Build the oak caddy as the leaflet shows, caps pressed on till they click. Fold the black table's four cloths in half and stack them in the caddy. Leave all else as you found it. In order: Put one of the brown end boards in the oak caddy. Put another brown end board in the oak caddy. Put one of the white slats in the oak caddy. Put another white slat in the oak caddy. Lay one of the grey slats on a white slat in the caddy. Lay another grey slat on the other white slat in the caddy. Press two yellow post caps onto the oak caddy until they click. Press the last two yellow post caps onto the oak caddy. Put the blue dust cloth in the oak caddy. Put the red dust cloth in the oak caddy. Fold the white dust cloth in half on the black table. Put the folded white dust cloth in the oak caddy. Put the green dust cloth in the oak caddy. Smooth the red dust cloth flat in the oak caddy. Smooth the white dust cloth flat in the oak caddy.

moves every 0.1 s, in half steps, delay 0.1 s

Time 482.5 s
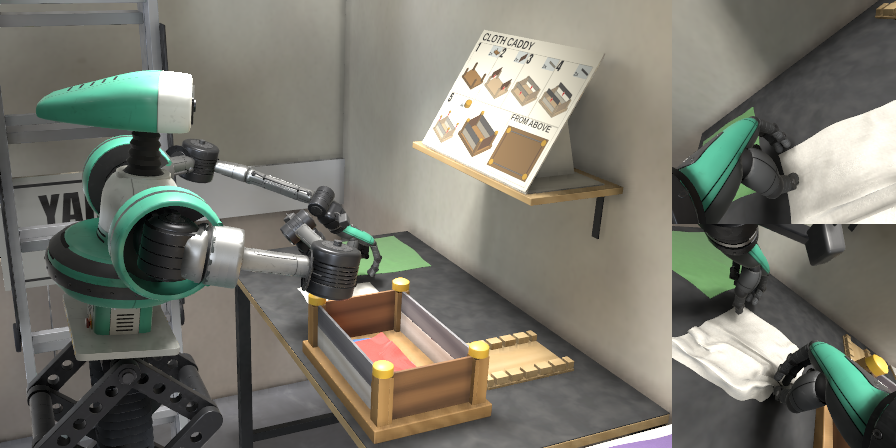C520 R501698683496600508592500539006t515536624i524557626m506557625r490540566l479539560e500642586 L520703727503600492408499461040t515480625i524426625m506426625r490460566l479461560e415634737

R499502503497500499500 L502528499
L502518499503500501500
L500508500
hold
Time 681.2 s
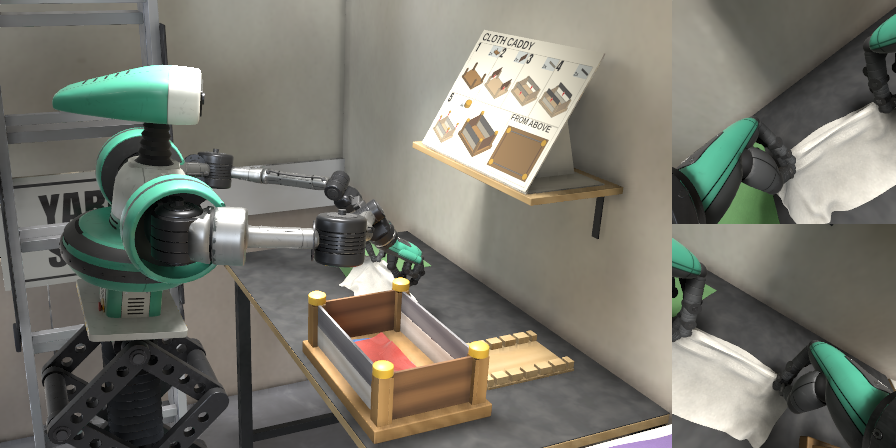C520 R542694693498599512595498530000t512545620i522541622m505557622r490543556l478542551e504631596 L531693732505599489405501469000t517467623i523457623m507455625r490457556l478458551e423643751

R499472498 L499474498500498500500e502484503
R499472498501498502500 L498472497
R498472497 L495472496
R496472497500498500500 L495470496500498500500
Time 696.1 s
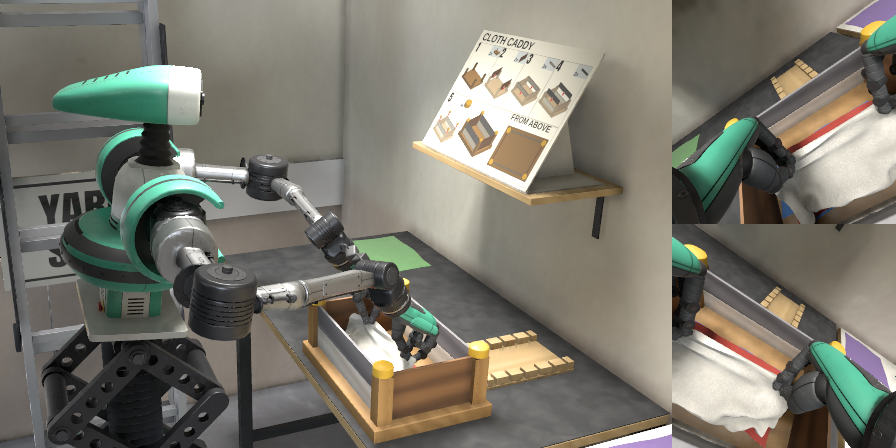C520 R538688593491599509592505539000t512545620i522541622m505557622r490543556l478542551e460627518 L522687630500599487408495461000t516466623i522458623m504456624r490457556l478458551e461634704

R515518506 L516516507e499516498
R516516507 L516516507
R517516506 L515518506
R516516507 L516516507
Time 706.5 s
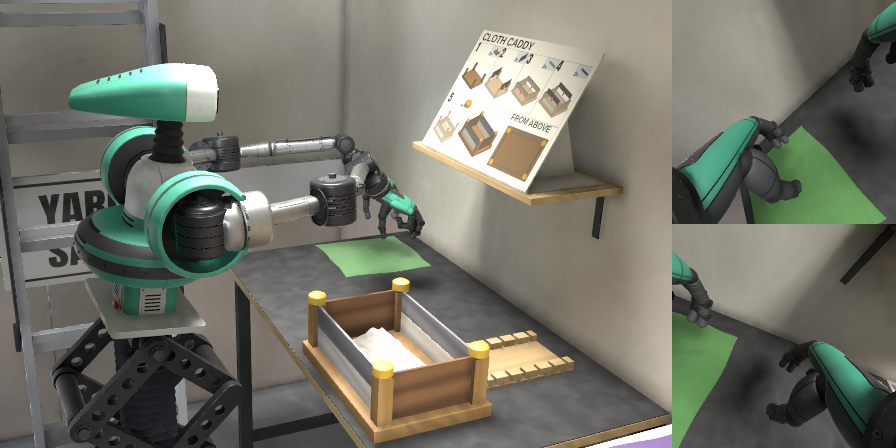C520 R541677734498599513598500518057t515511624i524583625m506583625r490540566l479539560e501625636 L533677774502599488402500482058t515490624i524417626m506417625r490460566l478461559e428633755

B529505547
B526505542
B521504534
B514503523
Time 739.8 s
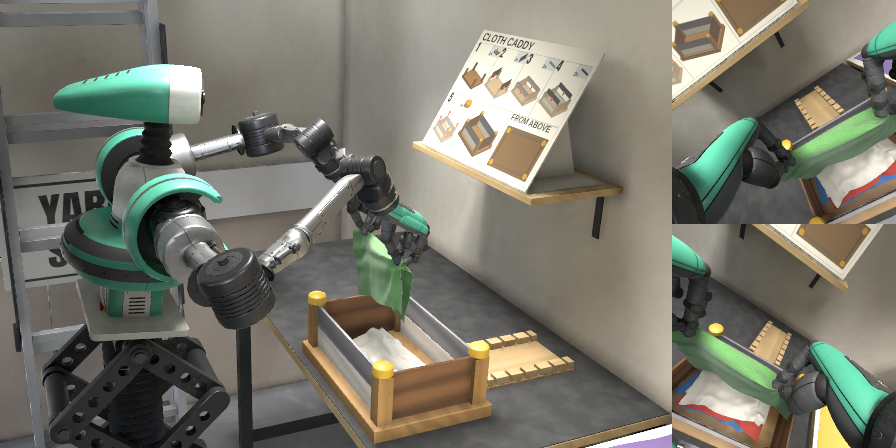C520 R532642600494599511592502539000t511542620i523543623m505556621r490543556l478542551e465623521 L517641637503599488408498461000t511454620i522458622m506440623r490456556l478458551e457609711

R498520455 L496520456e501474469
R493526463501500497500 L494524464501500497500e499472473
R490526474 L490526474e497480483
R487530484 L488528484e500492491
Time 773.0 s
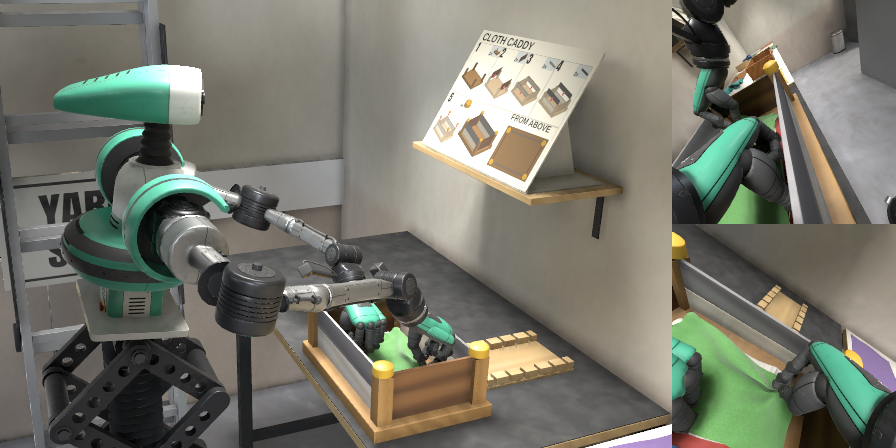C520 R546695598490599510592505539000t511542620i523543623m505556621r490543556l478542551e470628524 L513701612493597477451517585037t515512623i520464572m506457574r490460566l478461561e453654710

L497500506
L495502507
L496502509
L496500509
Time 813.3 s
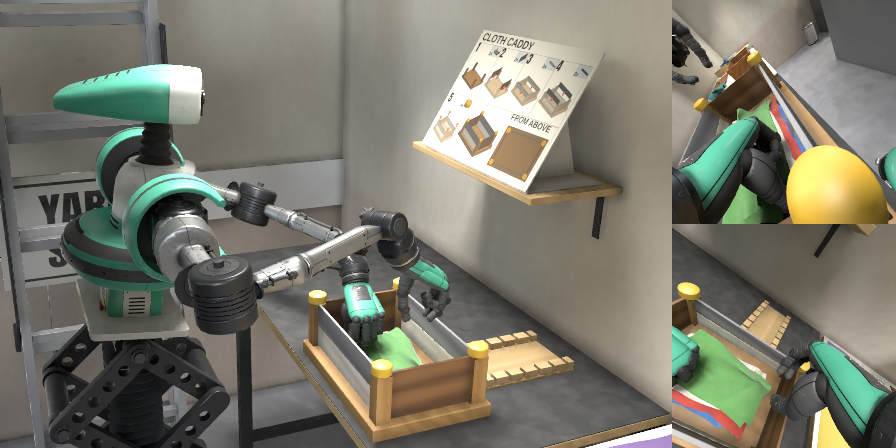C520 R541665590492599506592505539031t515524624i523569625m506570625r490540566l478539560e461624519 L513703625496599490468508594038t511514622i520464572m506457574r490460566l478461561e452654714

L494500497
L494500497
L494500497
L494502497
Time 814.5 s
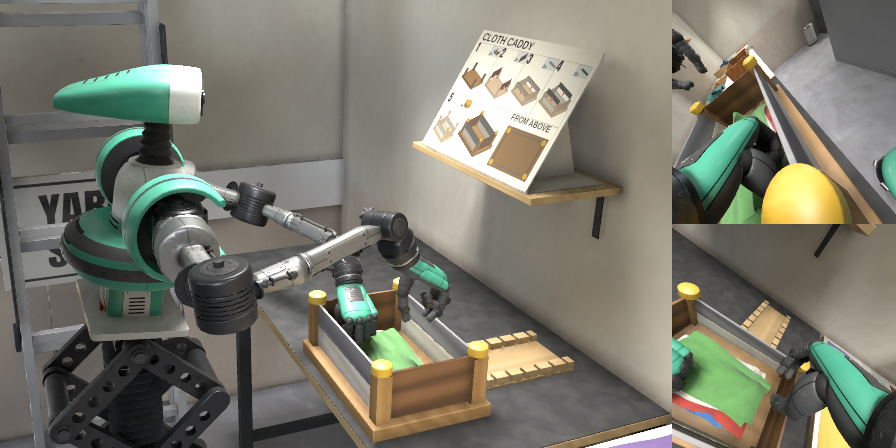C520 R541665590492599506592505539031t515524624i523569625m506570625r490540566l479539560e461624519 L509703624496599490468508594038t512514622i520464572m506457574r490460566l478461561e451654715

L495500498
L495500498
L495502498
hold
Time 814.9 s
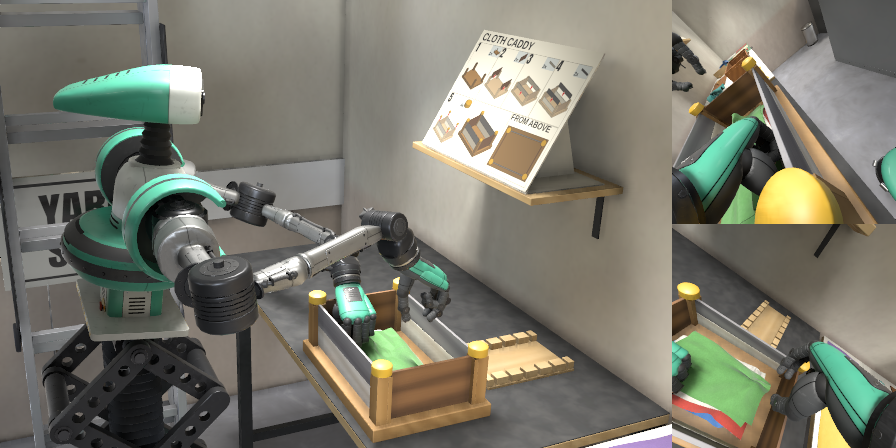C520 R541665590492599506592505539031t515524624i523569625m506570625r490540566l479539560e461624519 L509703623496599490468508594038t512514622i520464572m506457574r490460566l478461561e451654716

hold
hold
L500496500
L500490500
L500482500497498499500
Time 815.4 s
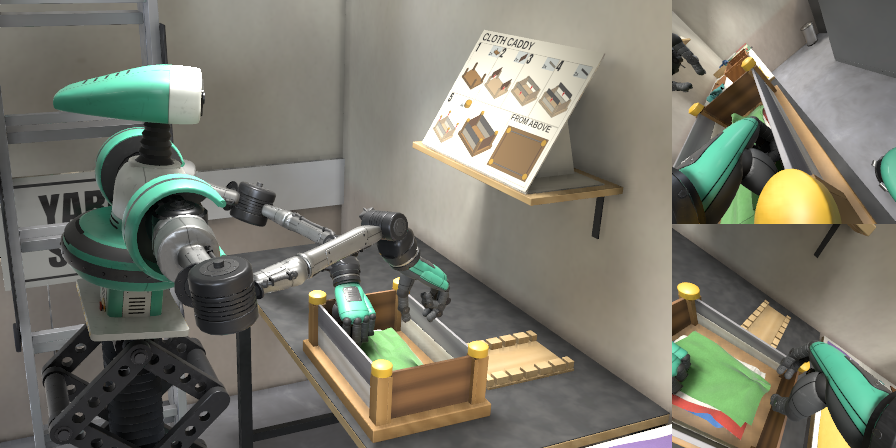C520 R541665590492599506592505539031t515524624i523569625m506570625r490540566l478539560e461624519 L508702623496599490468508594037t514513623i520464572m506457574r490460566l478461561e451654716

L503476501
L507472501498496501500
L513470499500496500500
L516472500501496497500
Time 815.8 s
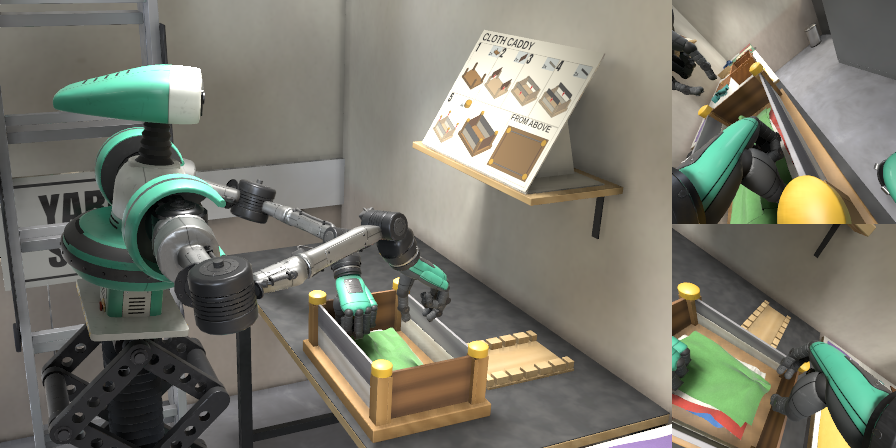C520 R541664590492599506592505539031t515524624i523569625m506570625r490540566l479539560e460624519 L509697623496599489466509593037t515513623i520464572m506457574r490460566l478461561e451653717

L516474500501494497500
L518476499501494497500
L521476500501494497500
L523478501501492497500
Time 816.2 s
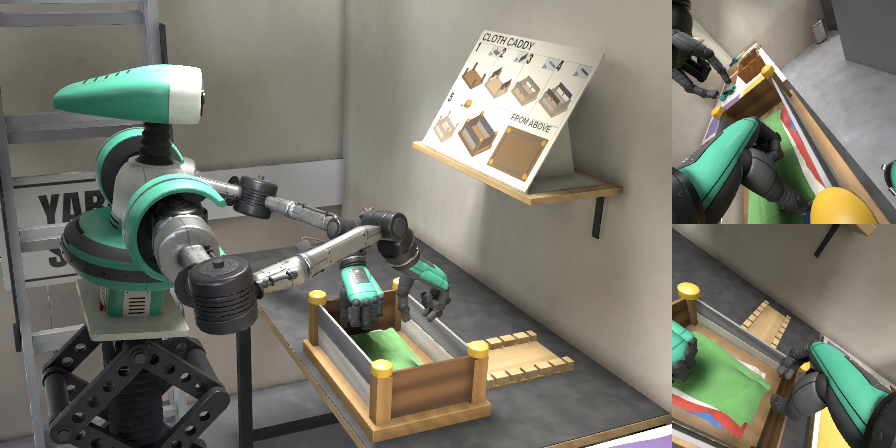C520 R541665590492599506592505539031t515524624i523569625m506570625r490540566l478539560e461624519 L513692623499599489462509592037t515513623i520464572m506457574r490460566l478461561e453650716

L524480498501492497500
L523480496501492497500
L524480498500492496500
L525482500500492496500
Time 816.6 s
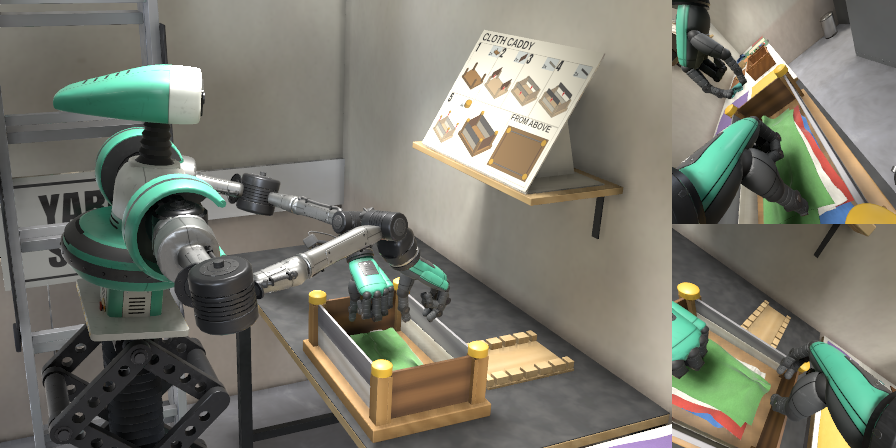C520 R541665590492599506592505539031t515524624i523569625m506570625r490540566l478539560e461624519 L519687623501599490457510590037t515513623i520464572m506457574r490460566l478461561e455647714

L522482499501494497500
L520482498501494497500
L518486499501494497500
L512490498
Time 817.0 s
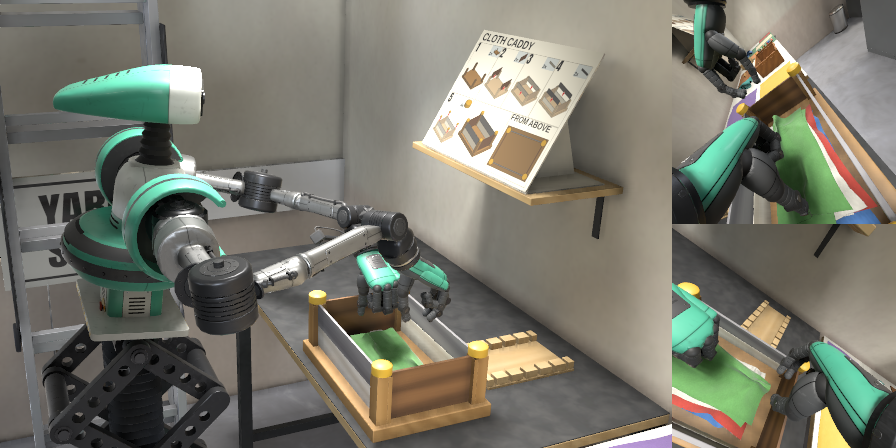C520 R541665590492599506592505539031t515524624i523569625m506570625r490540566l478539560e461624519 L524683623504599490453510587037t515513623i520464572m506457574r490460566l478461561e456645712

L506494499499498498500
hold
hold
L500500500
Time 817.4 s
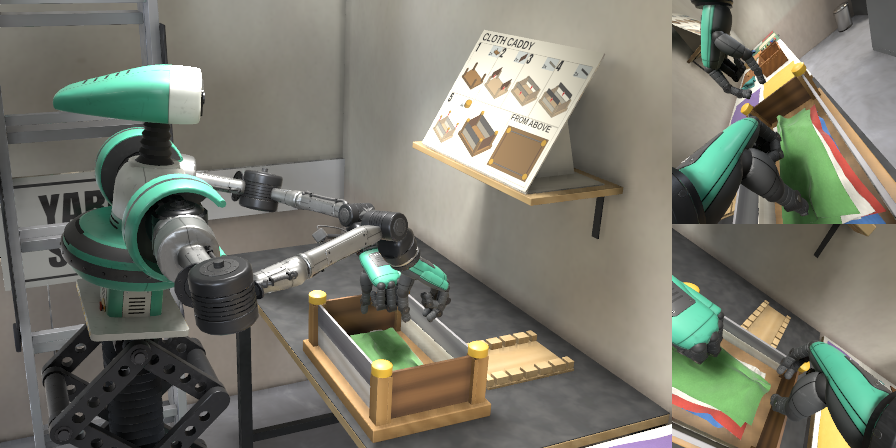C520 R541665590492599506592505539031t515524624i523569625m506570625r490540566l478539560e461624519 L525682623505599490451511587037t515513623i520464572m506457574r490460566l478461561e457644711

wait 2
L497502499
L494506497500502500500e501496502
L491510496499504503500
L487514493499504503500
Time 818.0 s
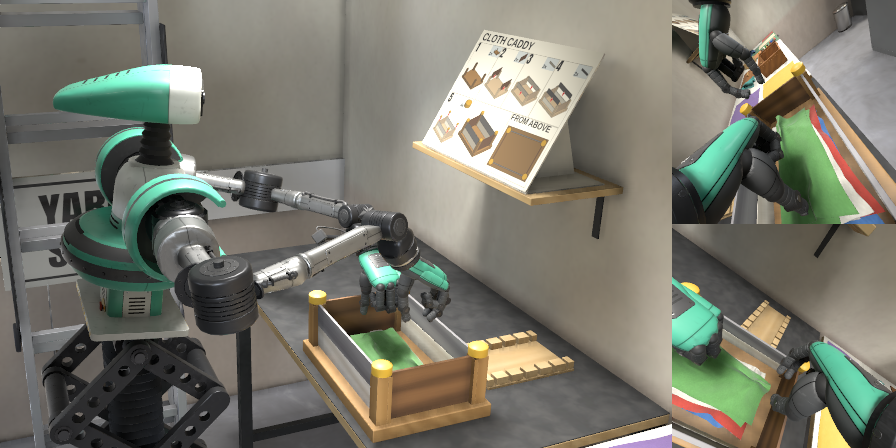C520 R541665590492599506592505539031t515524624i523569625m506570625r490540566l478539560e461624519 L524683622505599490452511587037t515513623i520464572m506457574r490460566l478461561e457644711

L485518490499504503500
L485518490499506503500
L485518490499506503500
L483520491499506503500
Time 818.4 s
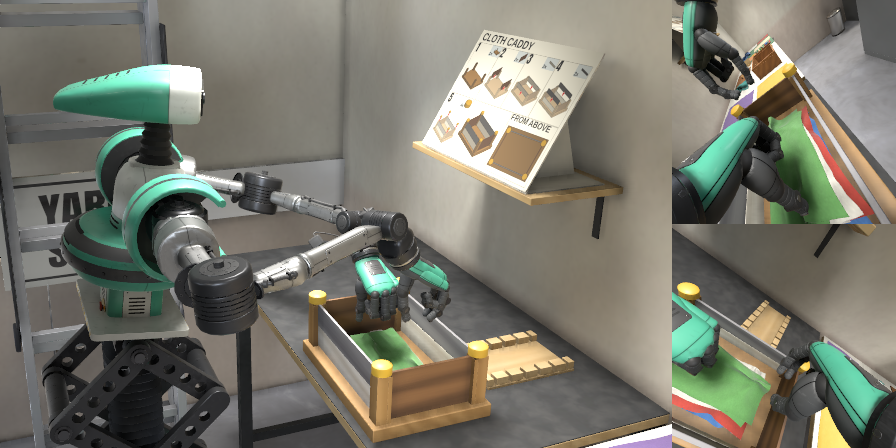C520 R541665590492599506592505539031t515524624i523569625m506570625r490540566l478539560e461624519 L521687620502599489455511589037t515513623i520464572m506457574r490460566l478461561e456646711

L483520491499506503500
L483518491499504503500
L486518492499504503500
L486522492499504503500
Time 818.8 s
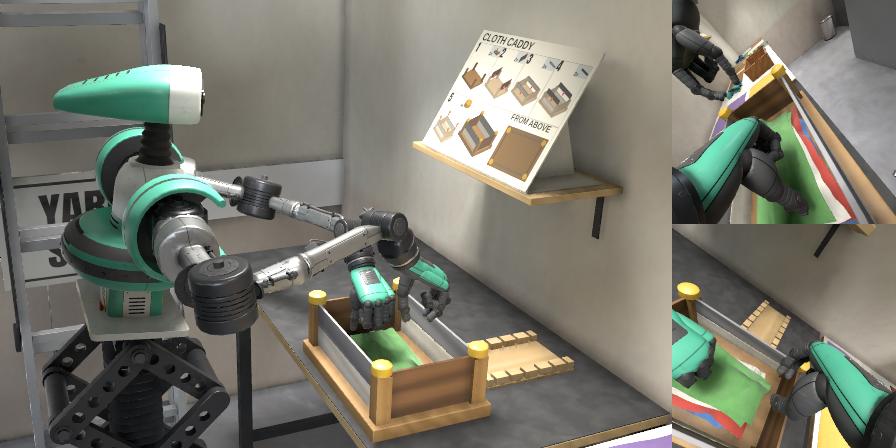C520 R541665590492599506592505539031t515524624i523569625m506570625r490540566l478539560e461624519 L518691618500599489458510590037t515513623i520464572m506457574r490460566l478461561e456649710

L490524494498504501500
L494524497498502501500
L497522499
L497518499
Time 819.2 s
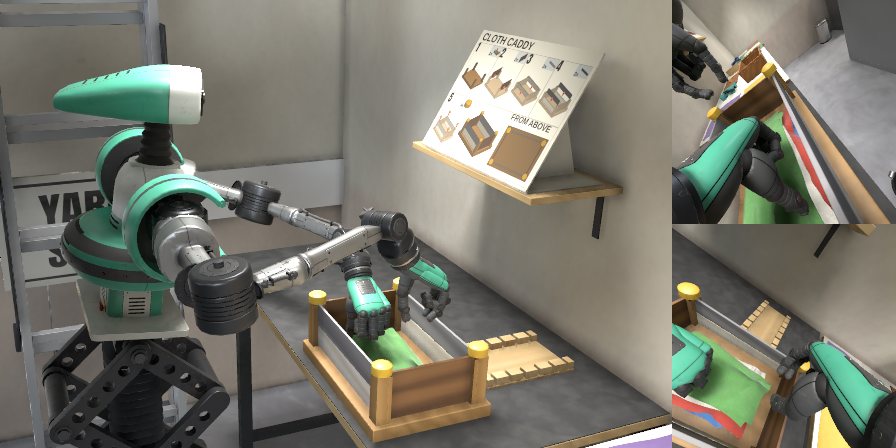C520 R541665590492599506592505539031t515524624i523569625m506570625r490540566l479539560e461624519 L516696617498599488461511591037t515513623i520464572m506457574r490460566l478461561e455652709

L497512499
L497508499
L500504500
hold
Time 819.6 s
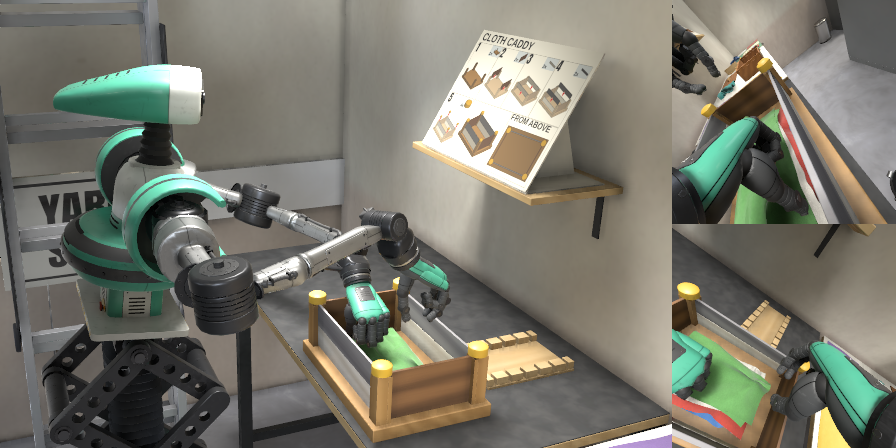C520 R541665590492599506592505539031t515524624i523569625m506570625r490540566l478539560e461624519 L515699617498599488460510591037t515513623i520464572m506457574r490460566l478461561e454653709

hold
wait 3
L499498503
L498500505
L498500505
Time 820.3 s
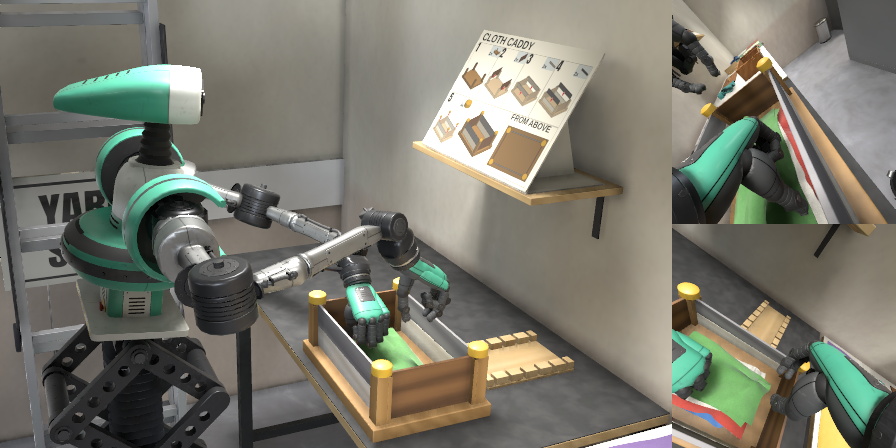C520 R541665590492599506592505539031t515524624i523569625m506570625r490540566l478539560e461624519 L515699617498599488460511591037t515513623i520464572m506457574r490460566l478461561e454653709

L498500505
L499498507
L498498508
L497500506
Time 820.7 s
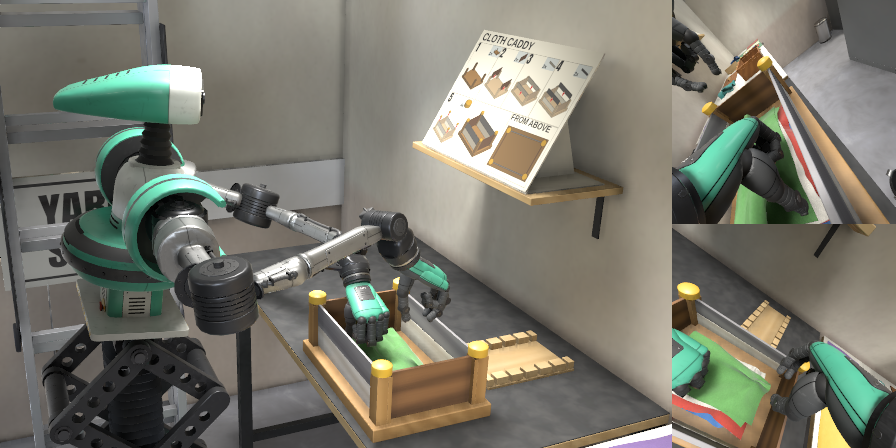C520 R541665590492599506592505539031t515524624i523569625m506570625r490540566l478539560e461624519 L515699618498599488460511591037t515513623i520464572m506457574r490460566l478461561e454653710

L498500505
L499500507
L499500507
L499500507
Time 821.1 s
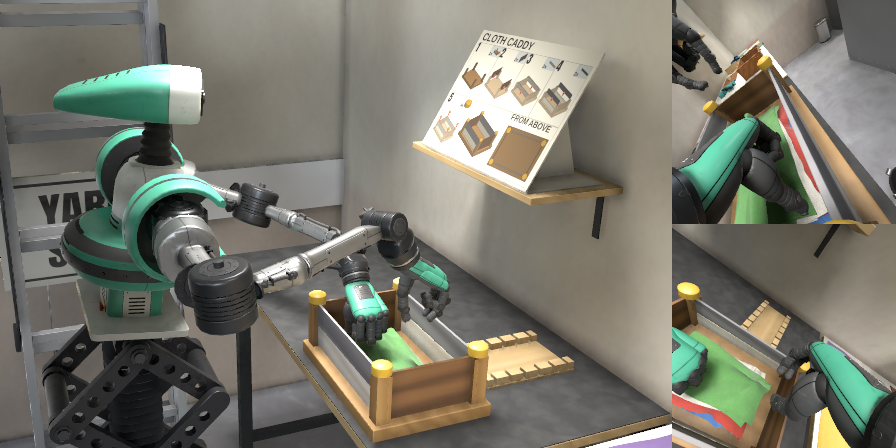C520 R541665590492599506592505539031t515524624i523569625m506570625r490540566l478539560e461624519 L515700620498599488460511591037t515513623i520464572m506457574r490460566l478461561e453653711

L498498505
L497498504
L497500504
L499500503
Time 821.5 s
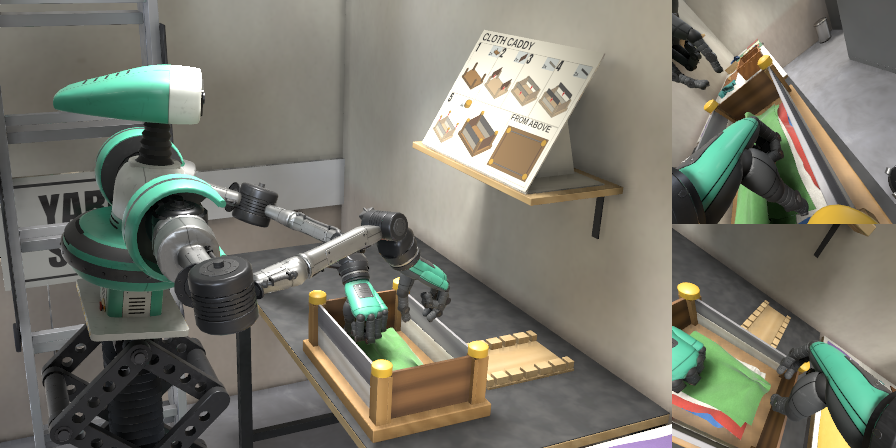C520 R541665590492599506592505539031t515524624i523569625m506570625r490540566l479539560e461624519 L515699621498599488460511591037t515513623i520464572m506457574r490460566l478461561e453654712

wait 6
L500500500
hold
L499502498
hold
L503500501
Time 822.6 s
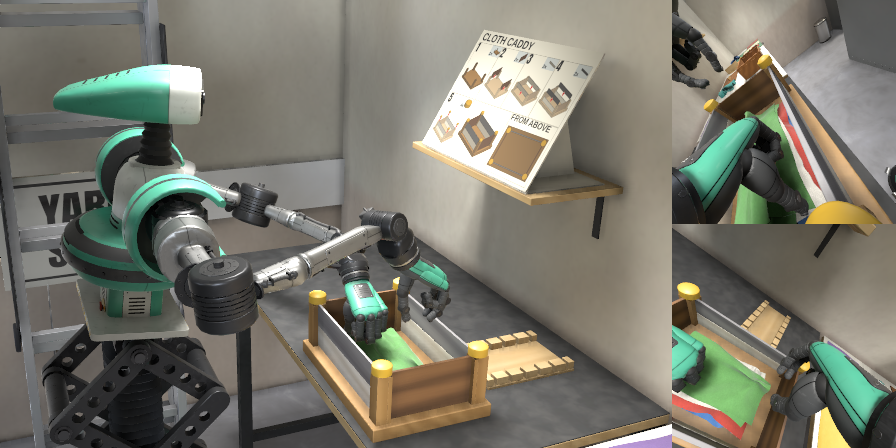C520 R541665590492599506592505539031t515524624i523569625m506570625r490540566l478539560e461624519 L515700621498599488460511591037t515513623i520464572m506457574r490460566l478461561e453654712

hold
L504498503
L504500503
L505500502
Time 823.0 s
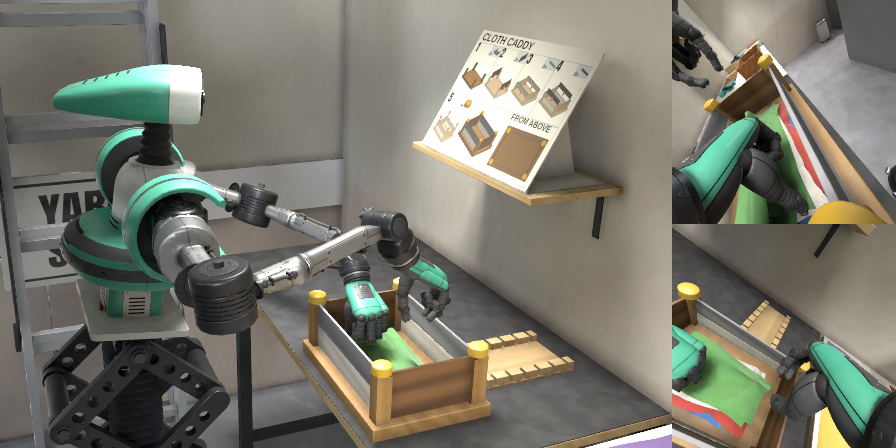C520 R541665590492599506592505539031t515524624i523569625m506570625r490540566l478539560e461624519 L515700621498599488460511591037t515513623i520464572m506457574r490460566l478461561e453654712

L505500502
L506498503
L505498504
L504500503
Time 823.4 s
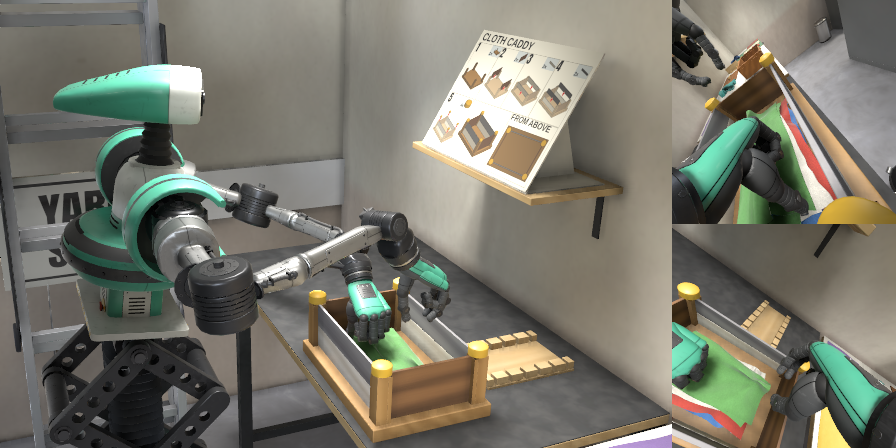C520 R541665590492599506592505539031t515524624i523569625m506570625r490540566l478539560e461624519 L517700622498599488460511591037t515513623i520464572m506457574r490460566l478461561e453654712

hold
hold
L501498502
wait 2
L500500500
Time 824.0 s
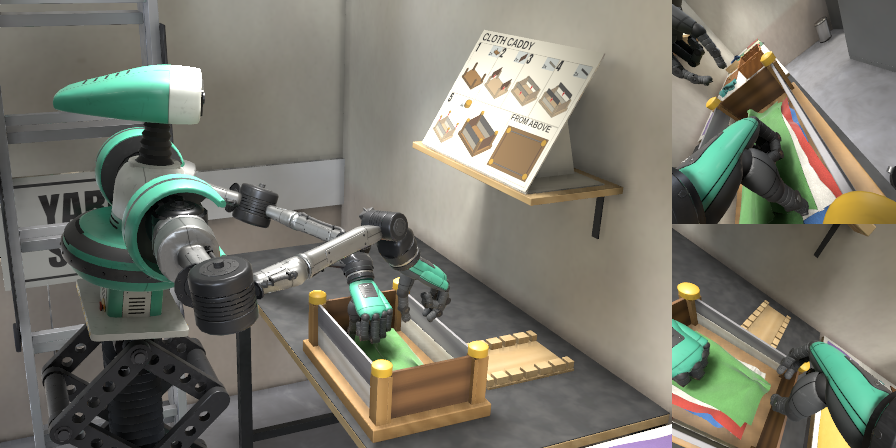C520 R541665590492599506592505539031t515524624i523569625m506570625r490540566l478539560e461624519 L517700622498599488460511591037t515513623i520464572m506457574r490460566l478461561e453654711

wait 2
L500492500
L500484500e505486502
L500472500
L502464499
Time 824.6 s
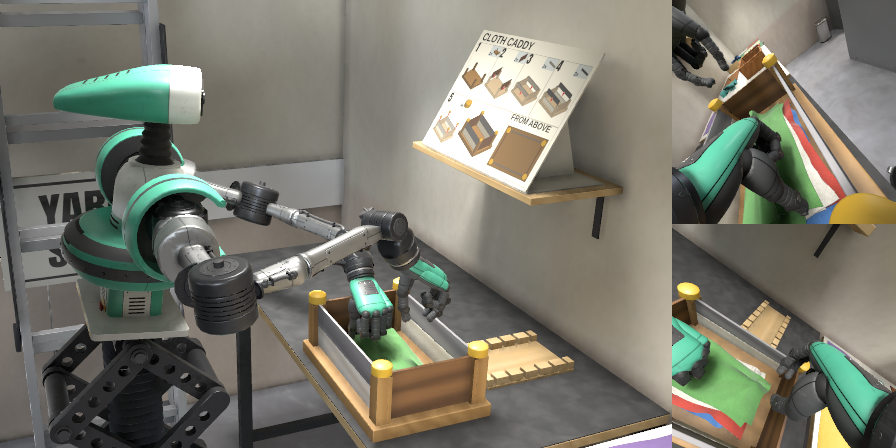C520 R541664590492599506592505539031t515524624i523569625m506570625r490540566l478539560e460624519 L517697622498599488460511591037t515513623i520464572m506457574r490460566l478461561e454652712

L505458502502496499500
L508456502502494499500
L511454503503492501500
L511454503503492501500
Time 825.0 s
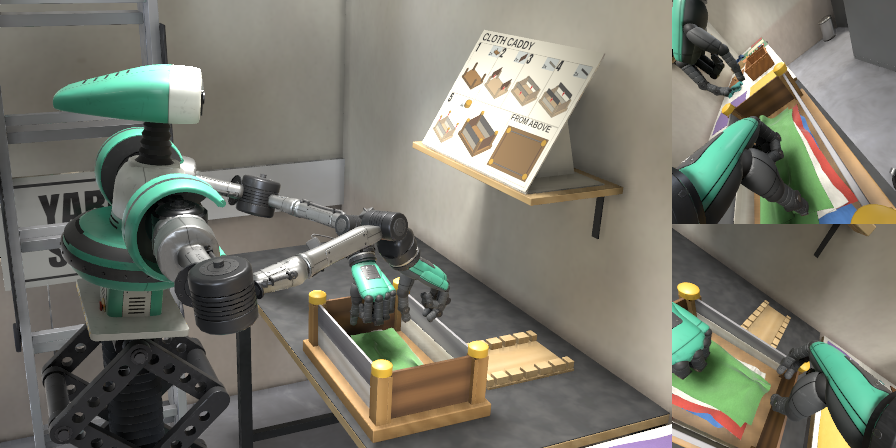C520 R541665590492599506592505539031t515524624i523569625m506570625r490540566l479539560e460624519 L519688622499599489458510590037t515513623i520464572m506457574r490460566l478461561e455648713

L512454505502490499500
L511456508502488499500
L511456515503484498500e504468511
L511460519504482500500e503466514
